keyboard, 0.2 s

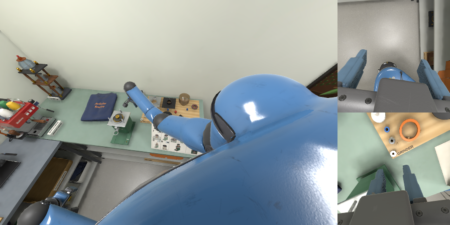R -239 710 556, 2 99 11, 91 3 -42, 34. L -517 716 -38, -32 94 12, 37 1 93, 94. Base. Head -38 55. Camera 1729, 0 82 57, 100 0 0

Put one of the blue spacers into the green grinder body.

R> d37 f18 w21 i1 q2
